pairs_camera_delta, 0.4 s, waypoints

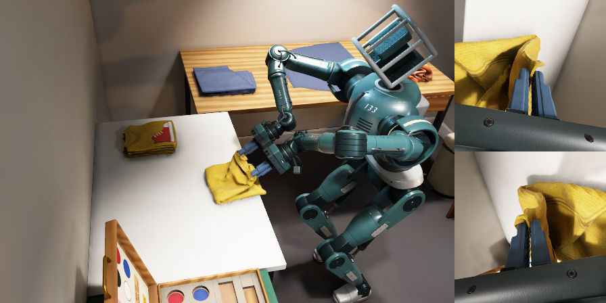R 59 6 1602, -81 58 10, 48 56 67, 4. L 102 82 1509, -81 58 10, -49 -57 -66, 6. Base. Camera 1100, 4 -78 -63

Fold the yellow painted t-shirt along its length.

R: position x=+11 y=+22 z=+24 rotation rx=-1.9 ry=-3.5 rz=+4.3 grip=-1 | L: position x=+12 y=+21 z=+24 rotation rx=-1.8 ry=-3.5 rz=+4.4 grip=-6 | base forward=+0 left=+0 turn_left=+0.0
